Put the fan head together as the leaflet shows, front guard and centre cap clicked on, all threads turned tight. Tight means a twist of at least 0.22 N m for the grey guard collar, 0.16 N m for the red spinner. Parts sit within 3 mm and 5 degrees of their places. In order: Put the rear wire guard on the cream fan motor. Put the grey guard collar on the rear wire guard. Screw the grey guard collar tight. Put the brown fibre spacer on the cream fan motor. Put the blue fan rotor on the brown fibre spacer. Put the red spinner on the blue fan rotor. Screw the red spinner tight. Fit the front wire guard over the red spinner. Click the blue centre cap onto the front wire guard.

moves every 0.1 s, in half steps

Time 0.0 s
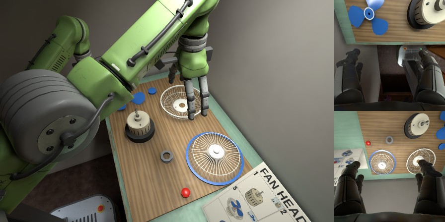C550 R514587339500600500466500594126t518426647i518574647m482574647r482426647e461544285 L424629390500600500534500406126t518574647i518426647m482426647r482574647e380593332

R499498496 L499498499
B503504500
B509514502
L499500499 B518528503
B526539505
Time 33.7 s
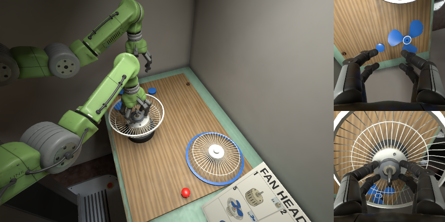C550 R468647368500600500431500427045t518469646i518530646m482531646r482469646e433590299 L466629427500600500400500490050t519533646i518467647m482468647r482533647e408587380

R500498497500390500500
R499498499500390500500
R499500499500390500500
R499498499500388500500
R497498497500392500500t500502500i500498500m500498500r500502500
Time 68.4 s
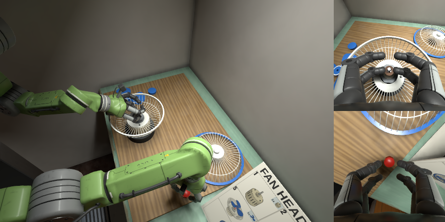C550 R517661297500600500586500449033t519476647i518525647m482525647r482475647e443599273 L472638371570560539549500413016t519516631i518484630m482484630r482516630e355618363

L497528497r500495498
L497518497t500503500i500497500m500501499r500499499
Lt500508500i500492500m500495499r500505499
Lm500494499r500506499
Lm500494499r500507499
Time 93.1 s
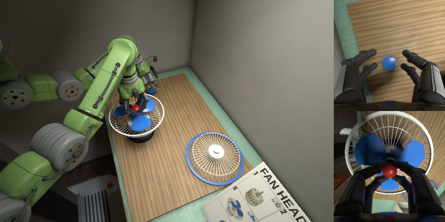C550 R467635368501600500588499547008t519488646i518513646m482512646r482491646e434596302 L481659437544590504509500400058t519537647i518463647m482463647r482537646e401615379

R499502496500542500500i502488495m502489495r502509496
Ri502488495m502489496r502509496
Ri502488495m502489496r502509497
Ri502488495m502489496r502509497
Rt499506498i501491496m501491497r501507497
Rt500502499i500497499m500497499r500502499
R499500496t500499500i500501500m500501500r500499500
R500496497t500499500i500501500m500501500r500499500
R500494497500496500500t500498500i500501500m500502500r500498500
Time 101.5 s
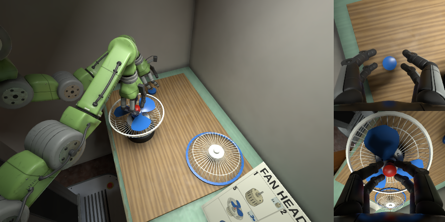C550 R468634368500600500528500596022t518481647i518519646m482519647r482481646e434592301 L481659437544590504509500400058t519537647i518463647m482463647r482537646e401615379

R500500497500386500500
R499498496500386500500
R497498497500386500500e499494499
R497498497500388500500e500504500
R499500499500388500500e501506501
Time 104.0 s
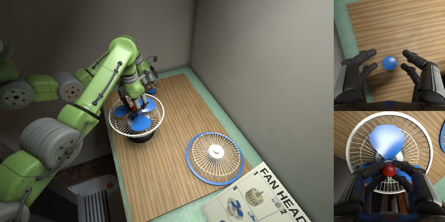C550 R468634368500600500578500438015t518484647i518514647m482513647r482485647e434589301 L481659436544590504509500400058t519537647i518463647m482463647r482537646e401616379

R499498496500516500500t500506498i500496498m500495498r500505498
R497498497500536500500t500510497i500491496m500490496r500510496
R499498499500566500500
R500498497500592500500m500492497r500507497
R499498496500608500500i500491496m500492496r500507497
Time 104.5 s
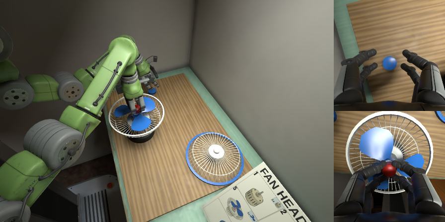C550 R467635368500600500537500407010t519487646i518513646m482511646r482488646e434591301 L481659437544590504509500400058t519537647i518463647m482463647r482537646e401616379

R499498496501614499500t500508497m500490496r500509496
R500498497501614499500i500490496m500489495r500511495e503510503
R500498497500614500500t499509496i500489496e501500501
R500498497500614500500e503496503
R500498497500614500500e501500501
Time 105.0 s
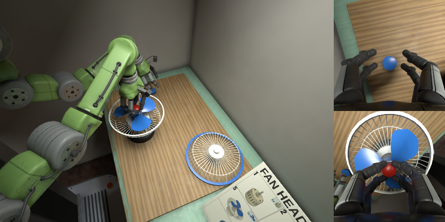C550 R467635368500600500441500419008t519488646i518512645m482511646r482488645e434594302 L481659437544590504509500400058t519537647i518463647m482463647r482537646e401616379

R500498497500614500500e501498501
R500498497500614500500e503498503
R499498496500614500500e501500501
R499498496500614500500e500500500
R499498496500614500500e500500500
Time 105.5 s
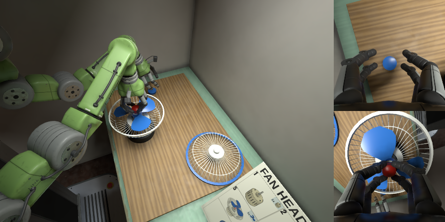C550 R467635368500600500400500507008t519488646i518512645m482511646r482488645e434594302 L481659437544590504509500400058t519537647i518463647m482463647r482537646e401616379

R499498496500614500500e500498500
R499498496500614500500e501500501
R499498496500614500500e501500501
R499498496500614500500e501500501
R499498496500614500500e500498500
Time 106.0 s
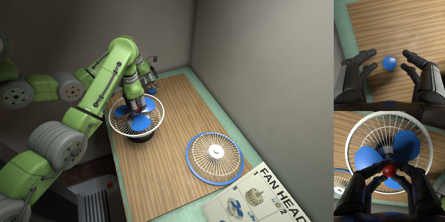C550 R468635368500600500452500588008t519488646i518512646m482511646r482488645e434594302 L481659437544590504509500400058t519537647i518463647m482463647r482537646e401616379

R499498496500614500500e501500501
R499498496500614500500e501500501
R499498496500614500500e500500500
R499498496500614500500e500500500
R499498496501614499500
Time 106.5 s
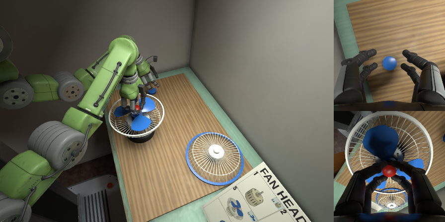C550 R468635368500600500549500587008t519488646i518512646m482511646r482488645e434594302 L481659437544590504509500400058t519537647i518463647m482463647r482537646e401616379

R499498496501614499500e503512503
R499498496500600500500
R499498496501578501500
R499496496500548500500t500506497i500491496m500491496r500508497
R499496496500522500500t500501499i500498499m500498499r500502499
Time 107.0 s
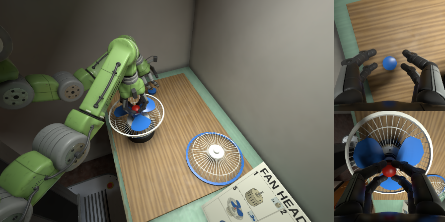C550 R468635368500600500593500537009t519488646i518512646m482511646r482488645e435597303 L481659437544590504509500400058t519537647i518463647m482463647r482537646e401616379

R497496497t500495501i500505501m500506501r500495501
Rt499494501i500506501m500508501r500493501
Rt499494501i500507501m500508501r500493501
hold
Rt500499500i500502500m500501500r500498500
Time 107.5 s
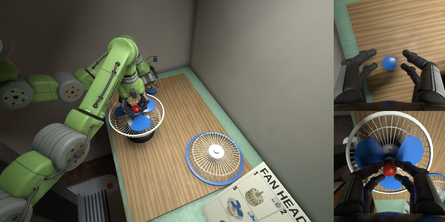C550 R467634368500600500593500536023t518481647i518519647m482520647r482481646e435597303 L481659436544590504509500400058t519537647i518463647m482463647r482537646e401616379

R500500497500486500500
R500500497500464500500i500499500
R499500496500434500500r500501500
R497498497500408500500
R497498497500392500500
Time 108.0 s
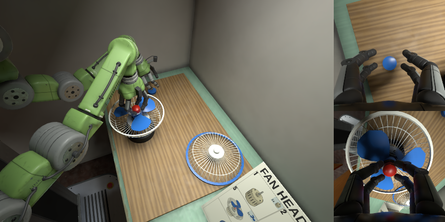C550 R468635368500600500563500578022t518481647i518519647m482519647r482481646e434595302 L481659436544590504509500400058t519537647i518463647m482463647r482537646e401616379

R499500499500388500500e497474494 Le501502501
R499500499500386500500
R499498499500386500500
R499498496500386500500
R499498496500386500500e500500500 Le500494500
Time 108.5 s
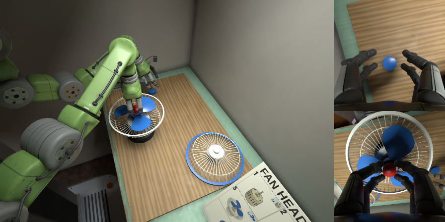C550 R468635368500600500468500595022t518481647i518519647m482519647r482481646e434589301 L481659437544590504509500400058t519537647i518463647m482463647r482537646e401616379

R500500497500386500500
R499500499500386500500e503504503
R499498499500388500500e501502501
R499498499500386500500
R500496497500386500500e500498500 Le501498501
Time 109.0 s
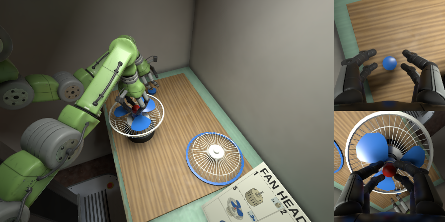C550 R468635368500600500403500524022t518481647i518519647m482519647r482481646e434590301 L481659437544590504509500400058t519537647i518463647m482463647r482537646e401616379

R499498496500386500500
R497500497500388500500e501506501 Le501498501
R499498499501386499500e500504500
R499498499501386499500e500504500
R500498497500386500500e500498500
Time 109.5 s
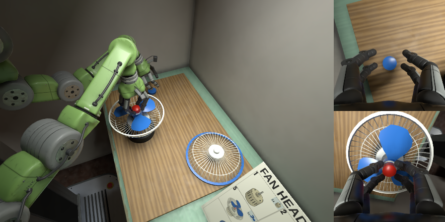C550 R468635368500600500421500438022t518481647i518519647m482519647r482481646e434590301 L481659437544590504509500400058t519537647i518463647m482463647r482537646e401615379

R499500496500386500500e500500500
R500498497500386500500e500498500
R499498499500386500500e500500500
R497498497500386500500e500502500
R497500497500386500500e500504500
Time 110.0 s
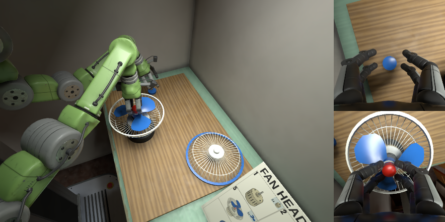C550 R467635368500600500520500402022t518481647i518519647m482519647r482481646e434590301 L481659437544590504509500400058t519537647i518463647m482463647r482537646e401615379

R500498497500386500500t500501500i500499500m500499500e499500499
R500498497500400500500t500506500i500495500m500495500r500504500
R500498497501422499500e501502501 Le501496501
R497500497500450500500t500506500i500495500m500495500r500505500
R497500497500478500500t500506500i500495500m500494500r500505500
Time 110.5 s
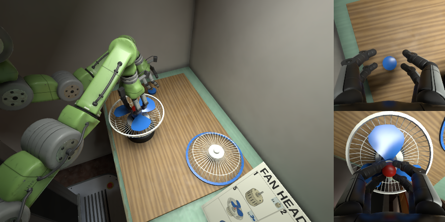C550 R468635368500600500578500437012t519486647i518515647m482515647r482485647e434590301 L481659437544590504509500400058t519537647i518463647m482463647r482537646e401615379

Rt500500499i500494500m500499500r500505500
Rt500503499i500497499m500496499r500502499
R499500496500514500500t499506497i500492496m500491496r500507497
R499500496500536500500t499510496i500488494m500487494r500512494
R499498496500566500500t499511496i500487494m500486494r500513495
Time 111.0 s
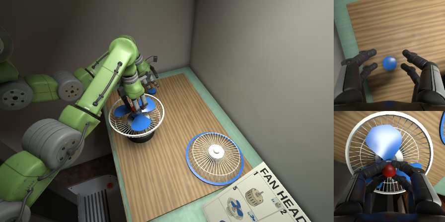C550 R468635368500600500571500429008t519488647i518512646m482513646r482487646e434590301 L481659437544590504509500400058t519537647i518463647m482463647r482537646e401615379

R497498497500594500500r500512495
R497498497501610499500t500509497i500490496m500489496r500510496
R499498496501614499500t500509496i500488495m500487495r500511495e501512501
R499498496500612500500
R500498497501614501500t499509496e504500504
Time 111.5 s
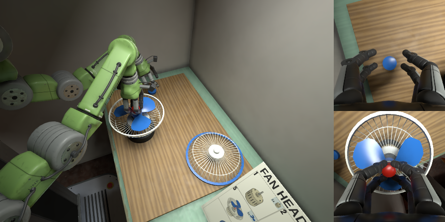C550 R468635368500600500478500403005t519489646i518511646m482511646r482488646e434594302 L481659437544590504509500400058t519537647i518463647m482463647r482537646e401615379

R499496499500614500500i500489495e503500503
R500496497500614500500e503498503
R500498497500614500500e503500503
R500496497500614500500e501498501
R500496497500614500500e501498501
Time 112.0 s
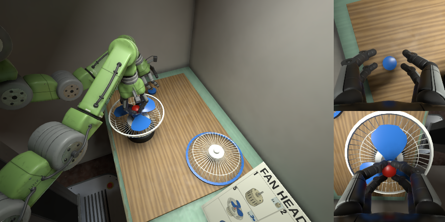C550 R467635368500600500406500467005t519489646i518511646m482512646r482488646e434595302 L481659437544590504509500400058t519537647i518463647m482463647r482537646e401615379

R500498497500614500500e501498501
R500498497500616500500e501498501
R499496496500614500500e501498501
R499496496500614500500e501498501
R499498496500614500500e501498501
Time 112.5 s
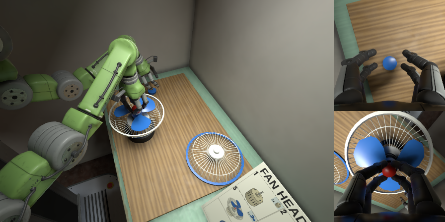C550 R467635368500600500422500562005t519489646i518511646m482512646r482488645e434595302 L481659437544590504509500400058t519537647i518463647m482463647r482537646e401615379

R499498496500614500500e501498501
R499498496500614500500e501498501
R499498496500614500500e501498501
R499498496500614500500e501500501
R499498496500614500500e501500501
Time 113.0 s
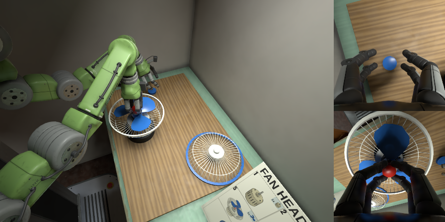C550 R468635368500600500510500599005t519490646i518511646m482512646r482488645e434594302 L481659437544590504509500400058t519537647i518463647m482463647r482537646e401615379

R499498496500616500500e501500501
R499496496500614500500
R499496496500614500500
R499498496501600501500
R499498496501578501500e504512504
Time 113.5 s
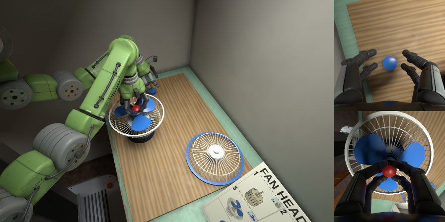C550 R468635368500600500587500550005t519489646i518511646m482512646r482488645e435597303 L481659437544590504509500400058t519537647i518463647m482463647r482537646e401615379

R499496496500548500500t499506497i500491496m500490496r500509497
R497494497500522500500t499500499i500498498m500498498r500502499
Rt499494500i500506500m500505500r500495500
Rt499492501i500508501m500507501r500493501
Rt499492501i500508501m500507501r500493501
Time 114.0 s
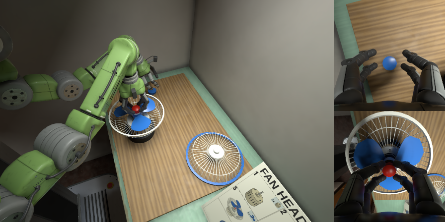C550 R468635368500600500593500536018t518483647i518517646m482517646r482483646e435598303 L481659436544590504509500400058t519537647i518463647m482463647r482537646e401615379

Rt500494500i500506501r500495501
Rt500499500i500502500m500502500r500498500
R500500497500486500500r500500501
R500502497500464500500t500502500i500499500m500499500r500501500
R499502496500432500500
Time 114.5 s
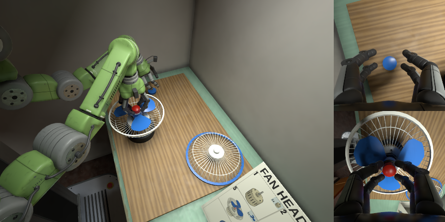C550 R468635368500600500586500551023t518481647i518520647m482519647r482481647e435597303 L481659437544590504509500400058t519537647i518463647m482463647r482537646e401615379

R497500497501404499500
R497498497501388499500e496474493 Le501502501
R497498497500384500500
R500498497500384500500
R500500497500384500500
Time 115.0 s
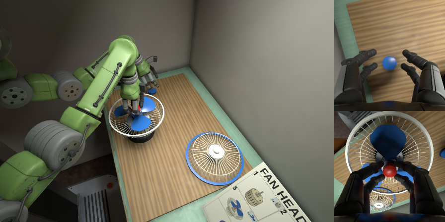C550 R468635368500600500505500600022t518481647i518519647m482519647r482481647e434592301 L481659436544590504509500400058t519537647i518463647m482463647r482537646e401615379

R500498497500384500500
R497498497500382500500e500496500
R499498499501382499500
R499500499501382499500e500500500
R500498497500384500500e500496500
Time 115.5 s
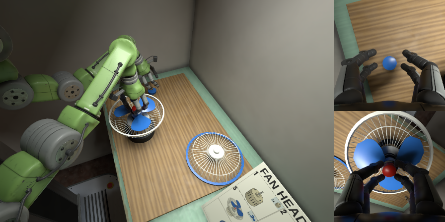C550 R468635368500600501422500563022t518481647i518519647m482519647r482481647e434590300 L481659436544590504509500400058t519537647i518463647m482463647r482537646e401616379

R499498496499384499500e501500501
R500498497499382499500e499500501
R497500497500382500500e501500501
R497498497500382500500e500502500
R497498497500384500500e500502500
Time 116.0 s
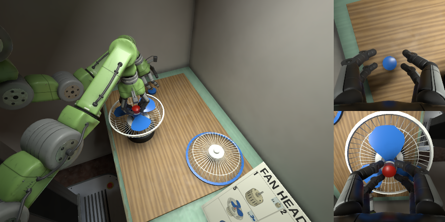C550 R467635368500600500410500456022t518481647i518519647m482519647r482481647e434590301 L481659437544590504509500400058t519537647i518463647m482463647r482537646e401616379

R499498499500382500500e500502500
R500498497500382500500e500500500
R500498497500382500500e500502500
R500498497500384500500e500502500
R499500499501384499500
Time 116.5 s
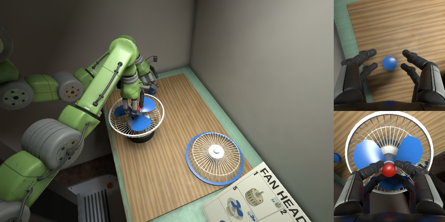C550 R468635368500600500492500400022t518481647i518519647m482519647r482481647e434590301 L481659437544590504509500400058t519537647i518463647m482463647r482537646e401616379

R499498499501384499500t500501500m500499500e500500500 Le501498501
R497498497500396500500t500505500i500495500m500494500r500505500
R499498496500418500500t500505500
R499498496500450500500t500505500i500495500m500494500r500505500
R500500497500478500500t500499500i500495500m500494500r500505500
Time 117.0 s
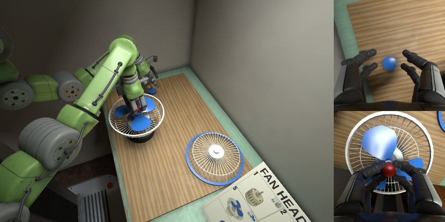C550 R468635368500600500559500419013t519485647i518515647m482513647r482485647e433588300 L481659437544590504509500400058t519537647i518463647m482463647r482537646e401616379

Ri500495500m500499500r500501500
Rt500503499i500498499m500497499r500503499
R497500497500514500500t500508498i500494497m500492497r500507497
R499500499500536500500t500510497i500489495m500487495r500513495
R499498499500564500500t500508497i500490496m500490495r500510496
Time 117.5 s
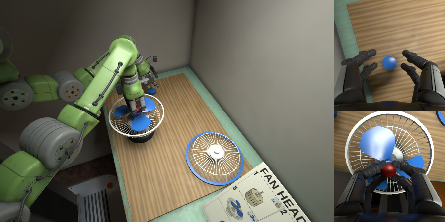C550 R468635368500600500546500411010t519487647i518513646m482511647r482488646e434589301 L481659437544590504509500400058t519537647i518463647m482463647r482537646e401616379

R499498496501590499500m500490496r500508497
R499498496501606499500i500490496
R500498497500610500500t499507497i500489495m500488495r500510496
R500498497500610500500t499509496i500488495r500511495
R500498497500610500500m500487494r500512495e504508504
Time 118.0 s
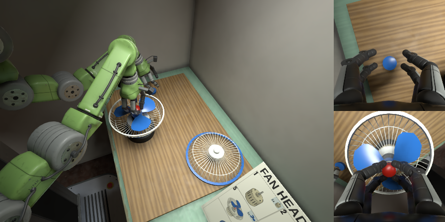C550 R467635368500600500456500410009t519487646i518512646m482511646r482488646e434594302 L481659437544590504509500400058t519537647i518463647m482463647r482537646e401616379

R500498497500610500500e501498501
R500498497500612500500
R499498496500612500500e501500501 Le501502501
R499498496500612500500e500496500
R499498496500610500500e500496500
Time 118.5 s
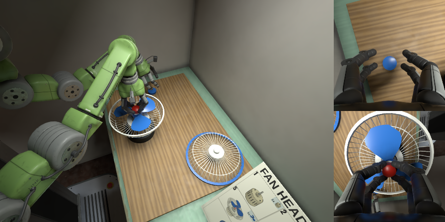C550 R467635368500600500403500477009t519487646i518512646m482511646r482488646e434594302 L481659437544590504509500400058t519537647i518463647m482463647r482537646e401615379

R499498496500610500500e501500501
R499498496500610500500e501498501
R499498496500610500500e501498501
R499498496500612500500e501500501
R499500496500612500500e501502501
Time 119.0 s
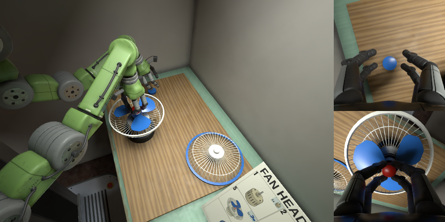C550 R468635368500600500434500575009t519487646i518512646m482511646r482488646e434595302 L481659437544590504509500400058t519537647i518463647m482463647r482537646e401616379

R499500496500610500500e500502500
R499502496500610500500e500502500
R499502496500606500500
R497504494500598500500e501506501
R499504496500586500500e501502501
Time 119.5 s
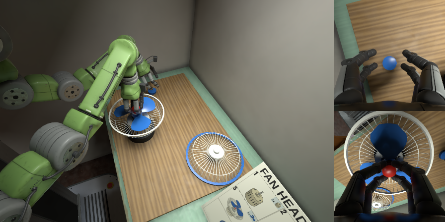C550 R468636368500600500519500598009t518487646i518512646m482512646r482489646e434596302 L481659437544590504509500400058t519537647i518463647m482463647r482537646e401616379

R499502496500574500500
R499502496500564500500t500510496i500489496r500509496e500500500 Le501502501
R497502497501556501500r500507497
R497500497500548500500
R497500497500540500500i500490496r500509496
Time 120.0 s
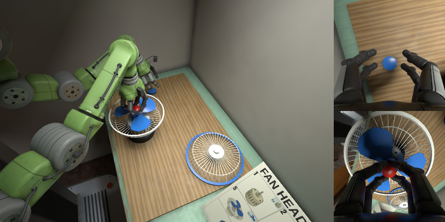C550 R468636368500600500564500577005t519488646i518510645m482511646r482491645e434596302 L481659437544590504509500400058t519537647i518463647m482463647r482537646e401616379

R497500497500528500500
hold
hold
R499500499500502500500
R499500499500510500500
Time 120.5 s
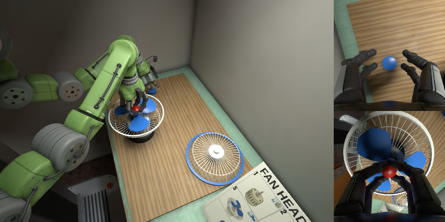C550 R468636368500600500570500571004t519489646i518509645m482510646r482490645e435597302 L481659436544590504509500400058t519537647i518463647m482463647r482537646e401616379

R499500499500516500500
R499500499500520500500
R500500497500520500500
R499500496500516500500
hold
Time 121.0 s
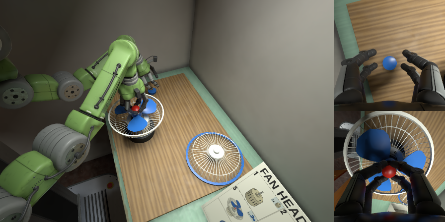C550 R467636368500600500579500561004t519489646i518509645m482510646r482490645e435598303 L481659437544590504509500400058t519537647i518463647m482463647r482537646e401616379

hold
hold
R500500497500510500500
R500500497500518500500
R500500497500522500500
R499500496500520500500
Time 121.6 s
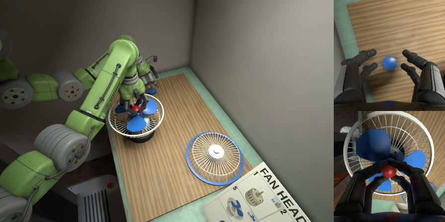C550 R468636368500600500584500554004t519489646i518509645m482510645r482490645e435598303 L481659436544590504509500400058t519537647i518463647m482463647r482537646e401616379

R497500497500514500500
hold
hold
R499498499500510500500
R499498499500518500500
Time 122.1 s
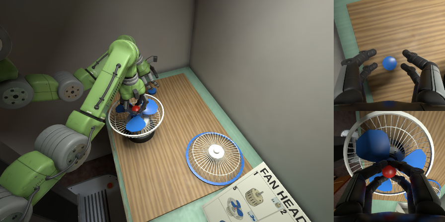C550 R468636368500600500588500548004t519489646i518509645m482510645r482490645e435599303 L481659436544590504509500400058t519537647i518463647m482463647r482537646e401616379

R500500497500522500500
R499500496500520500500
R499498496500514500500
hold
hold
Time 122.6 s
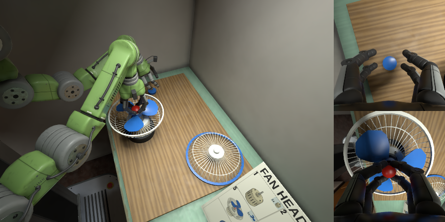C550 R468636368500600500593500537004t519489646i518509645m482510645r482490645e435599303 L481659437544590504509500400058t519537647i518463647m482463647r482537646e401616379

R500500497501510499500
R500500497500518500500
R500498497500522500500
R497498497500522500500e500496500 Le501502501
hold
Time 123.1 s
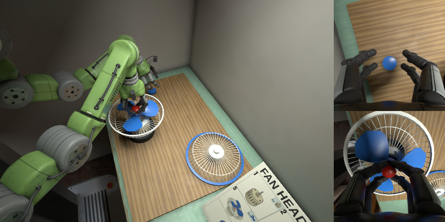C550 R468636368500600500597500526004t519489646i518509645m482509645r482490645e435600303 L481659437544590504509500400058t519537647i518463647m482463647r482537646e401616379

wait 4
Rt499506497i500492496m500490496r500508496
Rt499500500i500500499m500499499r500501499
Rt499492501i500509501m500508501r500492501
Rt499490501i500512501m500511501r500489501
Rt499490501i500513502m500511501r500487502
